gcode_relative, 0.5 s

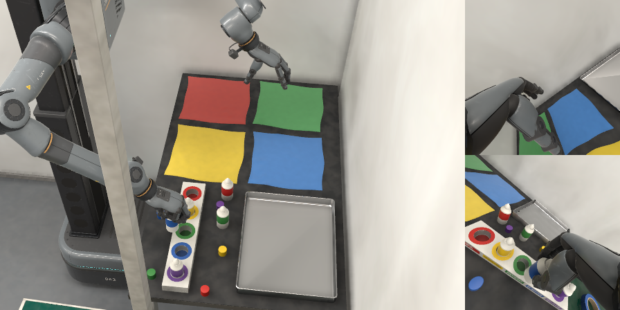R 356 -458 129, 0 0 -100, 100 0 0, 30, tips 17 23 123, 25 68 124, 6 70 124, -13 42 56. L 602 -76 345, 0 0 -100, -100 0 0, 96, tips 17 13 122, 29 -106 123, 6 -107 125, -18 -107 121. Base. Camera 587 -1446 1492, -4 68 -74, 100 9 2

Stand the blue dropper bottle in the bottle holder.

T1 G91 G1 X27.4 Y-48.2 Z-16.8 A0.0 B0.0 C0.0 S15.1
